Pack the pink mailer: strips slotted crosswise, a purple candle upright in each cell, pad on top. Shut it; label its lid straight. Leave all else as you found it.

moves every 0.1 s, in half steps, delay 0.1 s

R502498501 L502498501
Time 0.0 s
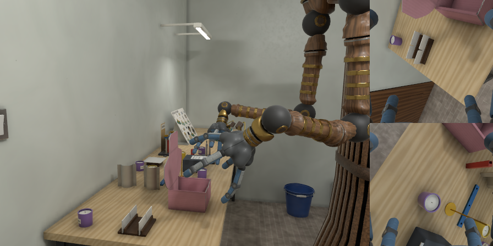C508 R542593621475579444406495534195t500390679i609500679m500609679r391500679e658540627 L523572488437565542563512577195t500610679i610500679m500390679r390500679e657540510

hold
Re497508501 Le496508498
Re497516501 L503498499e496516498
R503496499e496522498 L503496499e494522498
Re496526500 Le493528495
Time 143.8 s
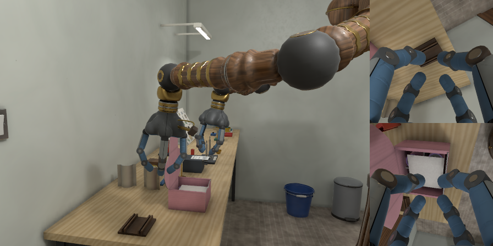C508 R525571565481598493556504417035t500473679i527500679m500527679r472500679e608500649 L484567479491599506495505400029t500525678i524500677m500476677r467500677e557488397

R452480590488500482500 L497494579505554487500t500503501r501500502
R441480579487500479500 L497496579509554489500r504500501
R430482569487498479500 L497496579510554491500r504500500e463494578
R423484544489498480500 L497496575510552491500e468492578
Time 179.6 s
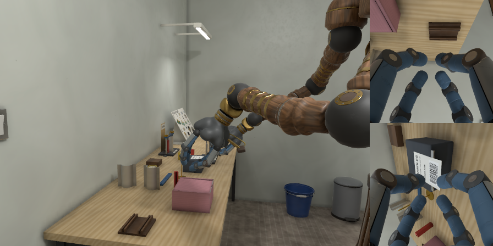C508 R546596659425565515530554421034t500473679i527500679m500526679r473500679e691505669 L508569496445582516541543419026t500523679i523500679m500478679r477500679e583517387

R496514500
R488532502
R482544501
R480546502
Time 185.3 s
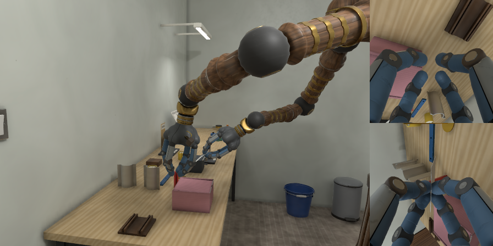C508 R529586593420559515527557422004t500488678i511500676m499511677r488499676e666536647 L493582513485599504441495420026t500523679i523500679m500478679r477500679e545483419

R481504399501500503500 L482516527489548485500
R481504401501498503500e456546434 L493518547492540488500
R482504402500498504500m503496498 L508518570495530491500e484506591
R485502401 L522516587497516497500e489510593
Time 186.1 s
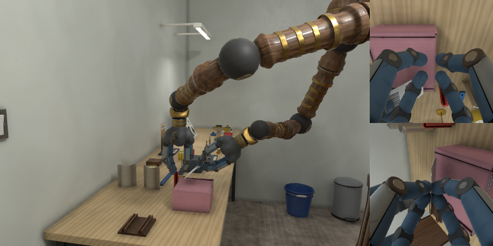C508 R521588551418556515525559423004t500488678i511500676m500511677r488499676e651554615 L497589544497600500418498443026t500523679i523500679m500478679r477500679e540485453

R494498458t500501499i499500499m500498499r501501499 L515504541
R498498480t500504498i496500498m500495497r504501498 L508500518
Rt500503498i497500498m500496497r503501498 L505498504
R503498499499498502500t500503499i496500498m501495498r504500498
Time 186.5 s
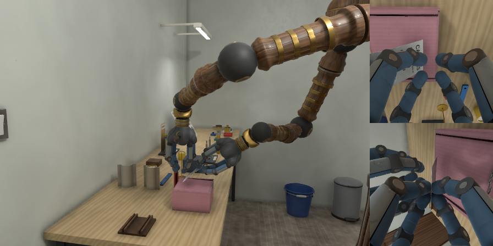C508 R520588545418555516525559423004t500488677i512500677m499512677r487500677e649555610 L499590549497600500418497443026t500523679i523500679m500478679r477500679e540486458

Rm501495498
hold
R502502501t500503498m500495497r504500498
R500514500502502501500
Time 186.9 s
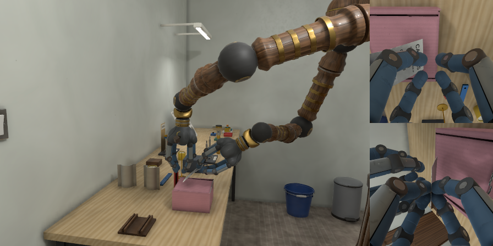C508 R520588545417555515525559423004t500488678i512500677m500512677r487500676e649555611 L499590549497600500418497443026t500523679i523500679m500478679r477500679e540486458

R500526500502504501500 L504502500
R503528497 L512512498
R505528498 L519524495500502500500
R507526499 L524532495
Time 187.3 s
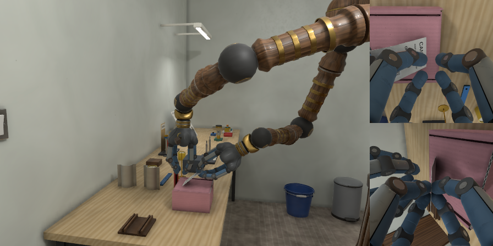C508 R520594545418554517524560423004t500488677i512500677m500511677r487500676e650556609 L501593549497600500417498444026t500523679i523500679m500478679r477500679e540488457

R507524499 L524534495
R507522499501500498500 L521530496
R507520499 L517526496e504512506
R504512500500500500500 L510520498
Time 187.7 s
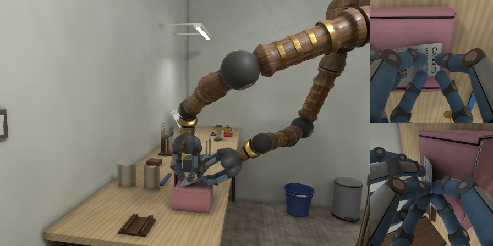C508 R521599545418555517524560423004t500488677i512500677m500511677r487500676e650556609 L505599548497600500417498444026t500523679i523500679m500478679r477500679e542491457

L505516498
L503516497
L503514497
L503510497
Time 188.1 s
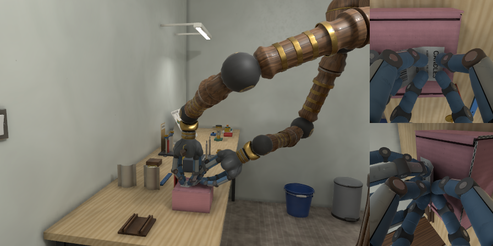C508 R521600545418555517524560423004t500488677i512500677m500512677r487500676e650556609 L505603548497600500417498444023t500523679i520501678m499480678r477500679e542493457

Li503499501m501497501
Li503499502
Li504499502m501496502
Rt500502499i497500498m500496498r503500499
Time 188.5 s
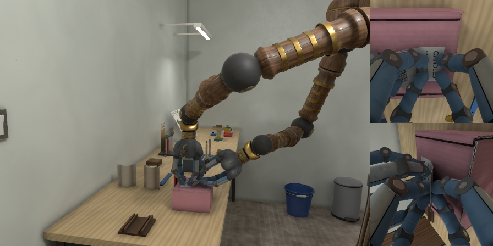C508 R521600545418555517524560423004t500488677i512500677m500512677r487500676e650556609 L505603548497600500417497444023t500522679i520501678m499479678r477499679e542493457

Rt500501499i499500499m500499499r501500499 Li505498503m502495503r501501500
Rt500499500i501500500m500501500r499500500
Rt500499500i501500500r498500500 Li506498503
Rt500498500i502500500m500502500r498500500 Lm502494503
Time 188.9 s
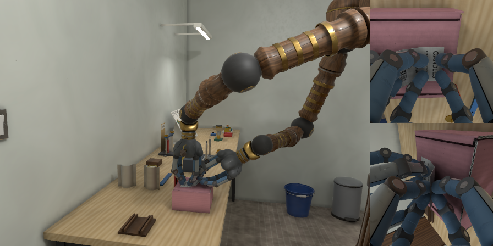C508 R521600545418555517524560423006t500487677i513500677m500513677r487500677e650556609 L505603548497600500417498444023t500522679i521500678m500479678r478500679e542493457

Rt500497500i502500500m500503500r497500500 L505508498i506498503r499500500
Rt500496500i504500500m499504500r497500500 Lt500501500i507498503
Ri503499500r499500500 Lm502493503
Ri503499500m498503500
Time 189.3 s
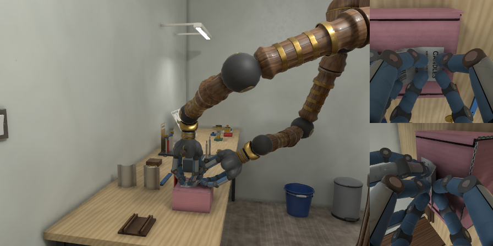C508 R521600545418555517524560423012t500483677i516501677m501515677r484500676e650556609 L505603548497600500417498444024t500522679i521500678m500479678r478500679e542493457

Li508498503
Ri501499500 Lm501493503
Ri499500500 Li507499503m500493503
R503498499t500498501i500500501m500501501r498500501
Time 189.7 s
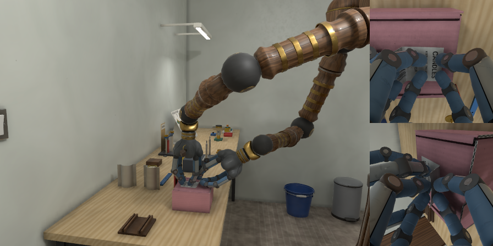C508 R521600545418555517524560423016t500483678i518500677m500518677r484500676e650556609 L505603548497600500417497444025t500523679i523499679m501478679r477500679e542493457

R512496498i501500501m500502501r497500502
R521496496t500498501i502500501r496500502 Li506500503
R531496493t500498501i502500501m500502501e513500505
R535494493
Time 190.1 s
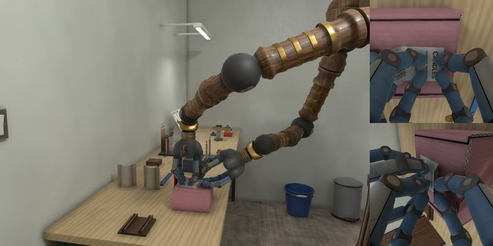C508 R525600544418555517524560423020t500480679i520500678m500520678r481500678e652556611 L505603548497600500417497444026t500523679i523499679m501477679r477500679e542493457

R539492495
R542492498 Lm499493504r500500501
R555486503 Lm499494503
R567480515 Li506500503
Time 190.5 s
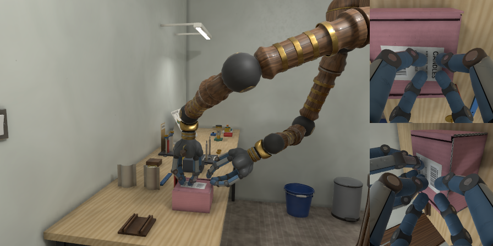C508 R535597544418554517524560423021t500480679i520500679m500520679r480500678e654554616 L505603548497600501417498444026t500523679i523499679m501477679r478500679e542493457

R570470535e525474560
R566460555e531464571
R555456571e530456580 Li505501503r499500500
R546454578e529450581
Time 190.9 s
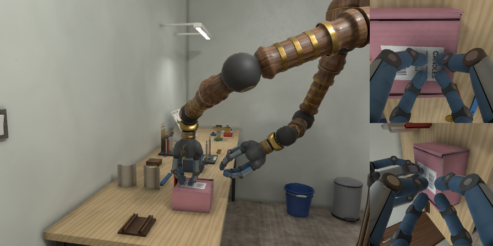C508 R548591553418554516524560423021t500480679i520500679m500520679r480500679e658549628 L505603548497600501417498444026t500523679i523500679m501477679r478500679e542493457

R540454582e532446578 L505498498
R538452581e538442576 L505490498m499494503
R538454576e540440571 L518490494
R537458567e538442559 L530496491i499500499m500503499
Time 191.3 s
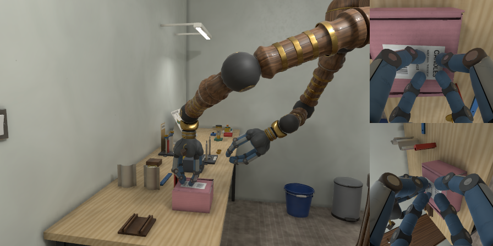C508 R557580573418555516524559423021t500480679i520500679m500520679r480500679e668533650 L507602548497600500417497444032t500523679i528500682m499472682r477500679e542493456

R529468551e530454543 L525508493i496500497m500505497
R517478531 L510516496i495500497
R507490514 L502512496m501503498
L499506497
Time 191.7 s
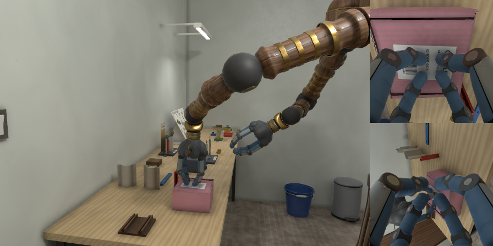C508 R561575581418554517524560423021t500479679i520500679m500520679r480500679e673526656 L510603548497600500417497444027t500523679i524501679m499476679r477500679e542494455

R499500497 L499498497i499499500m501501500
L502488496r501500500
L513484495
L527488492r501500500
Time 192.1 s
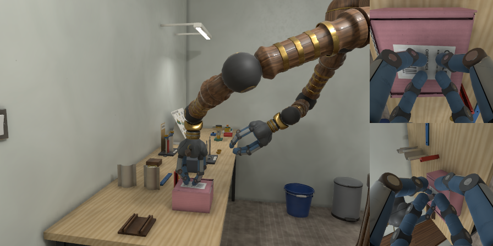C508 R561575581418555517524560423021t500479679i520500679m500520679r480500679e673526657 L510602547497600500417497444026t500523679i523500679m500477679r477500679e542493455

L534498490e499498491
L532506492
L519512495
L508518497
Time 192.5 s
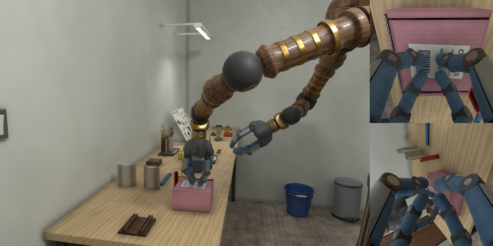C508 R561575581418555517524560423021t500479679i520500679m500520679r480500679e673526657 L516602546496600500417497444026t500523679i523500679m500477679r478500679e542493452

L501512498r499500500
L502506496m499500500r499500500
L502496496i500501500
L503488497
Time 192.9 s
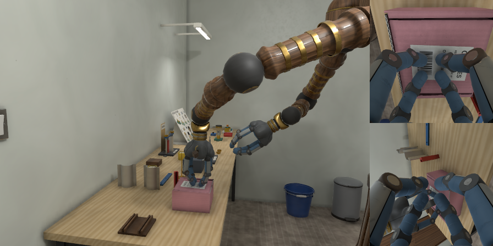C508 R561575581418555517524560423021t500479679i520500679m500520679r480500679e673526657 L517603546497600500417497444026t500523679i522500679m500478679r478500679e543494452

L515488495
L527496492
L523508492
L510516496
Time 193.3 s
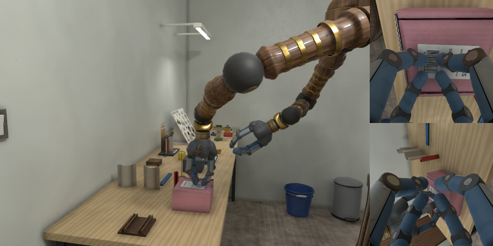C508 R561575581418555517524560423021t500479679i520500679m500520679r480500679e673526657 L520603545496600500417497444026t500523679i522500679m500478679r478500679e543494450

L503512499
Li501499500
hold
Lt500500501i501499501m500499501
Lr499500501
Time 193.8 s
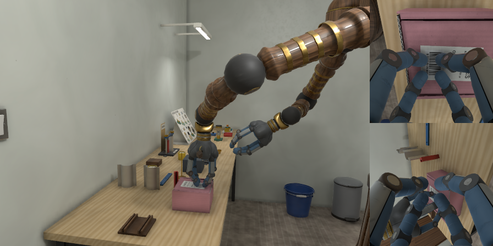C508 R561575581418555517524560423021t500479679i520500679m500520679r480500679e673526657 L520604545496600500417497444025t500522679i522500679m500478679r478500679e543495450

hold
Rt500497500i503500500m500503500r497500500 L503504499t500504501i504500501m500496501r496500501
Rt500492500i509500500m500508500r491500500 L503486499t500511500i511500500m500489500r489500500e496488498
Rt500487500i514500500m500514500r486500500 L504464495t500518500i519500500m500481500r481500500e492478492
Rt500484499i517500500m500517500r483500500 L508446480502500505500t500518500i519500500m500481500r481500500e490468468
